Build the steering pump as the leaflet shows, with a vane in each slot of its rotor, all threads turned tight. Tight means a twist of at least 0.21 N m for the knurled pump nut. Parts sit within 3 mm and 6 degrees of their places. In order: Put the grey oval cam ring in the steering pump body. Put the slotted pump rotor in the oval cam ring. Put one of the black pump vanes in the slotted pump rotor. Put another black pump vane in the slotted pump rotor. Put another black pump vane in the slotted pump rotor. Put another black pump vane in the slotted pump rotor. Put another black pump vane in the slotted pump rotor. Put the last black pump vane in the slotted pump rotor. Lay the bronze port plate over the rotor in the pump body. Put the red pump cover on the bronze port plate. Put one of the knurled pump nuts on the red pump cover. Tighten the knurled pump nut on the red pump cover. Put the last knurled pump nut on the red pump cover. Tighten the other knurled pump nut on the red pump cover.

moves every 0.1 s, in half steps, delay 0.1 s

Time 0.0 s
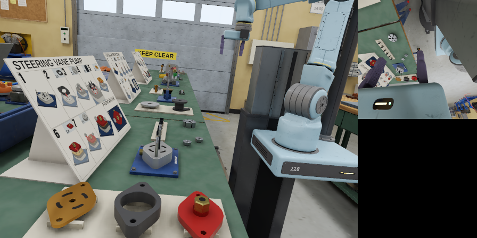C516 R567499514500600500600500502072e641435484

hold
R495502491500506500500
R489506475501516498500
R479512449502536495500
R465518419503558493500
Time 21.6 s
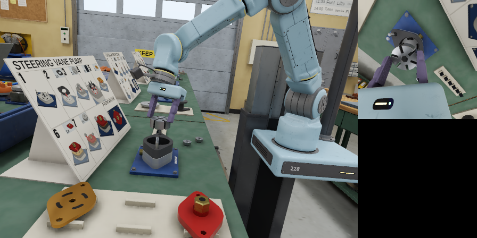C516 R486545407481593467413500549057e565455423

R500514500
hold
hold
hold
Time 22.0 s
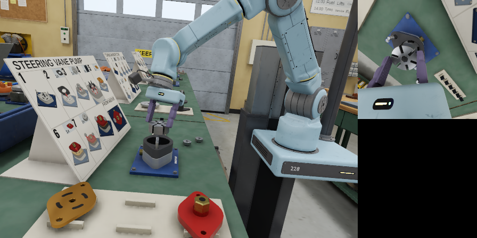C516 R486548406482593467413501549057e563457422

R500508500
R500518500
R500520500
R502516501501500498500
R502518501
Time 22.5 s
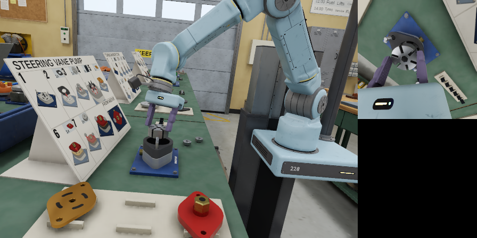C516 R486551406482593467413500549057e561459421

R500520500
R502520501
R502520501
R499518502
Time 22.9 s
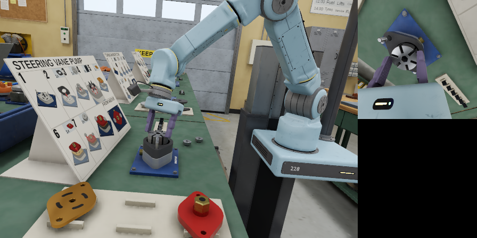C516 R486556406483593467413501549057e559461420

R499512502
R499504502
hold
hold
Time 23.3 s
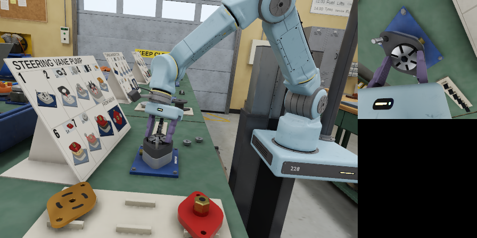C516 R486559406483593467413501549057e558462420

R499500502500500500510
R499500502500500500507
hold
hold
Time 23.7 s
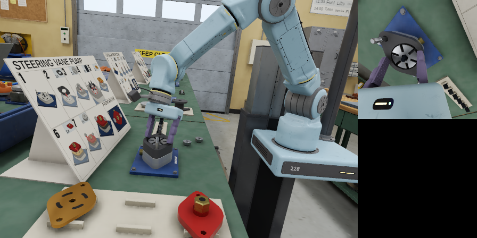C516 R486559406483593467413501549066e558462420

hold
R500498500
R497494501
R498480504
R500466511499504502500
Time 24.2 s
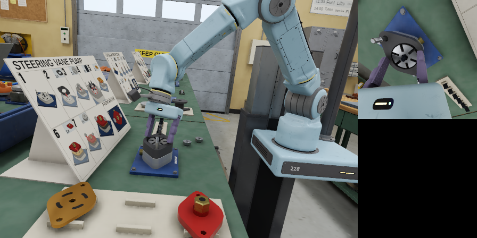C516 R486558406483593467413501549064e559461421

R504458537499526502500
R508460567500552500500
R510472592499568502500
R511488610499578502460
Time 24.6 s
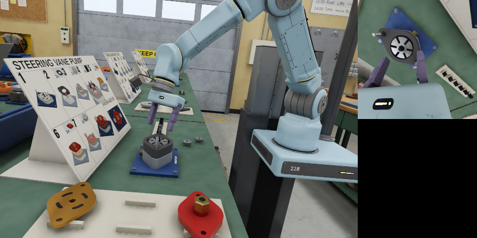C516 R487549417474592472429501570064e566455422

R513510615501582503460
R515528611501580503460
R514546598501568503460
R510556577502552501471
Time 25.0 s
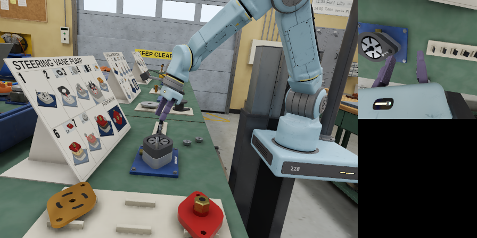C516 R490553441461592492481501598035e566456420

R508552543502530501500
R504542515500510500500
R501524503
hold
